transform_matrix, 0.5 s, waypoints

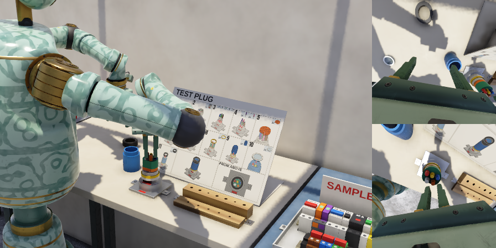R 349 -124 136, 0 0 -100, 90 -43 0, 17. L 363 142 151, 1 1 -100, 34 -94 0, 85. Base. Camera -263 -1272 748, 50 78 -37, 84 -53 2
right matrix: 0.435 0.901 0.003 0.349 0.901 -0.435 0.004 -0.124 0.005 0.001 -1.000 0.136; gripper: 0.017
left matrix: 0.941 0.337 0.010 0.363 0.337 -0.941 0.005 0.142 0.011 -0.002 -1.000 0.151; gripper: 0.085
base: 0.000 0.000 0.000

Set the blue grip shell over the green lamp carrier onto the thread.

right matrix: 0.434 0.901 0.002 0.387 0.901 -0.434 0.004 -0.226 0.005 0.000 -1.000 0.153
left matrix: 0.944 0.331 0.010 0.360 0.331 -0.944 0.003 0.054 0.010 0.000 -1.000 0.120
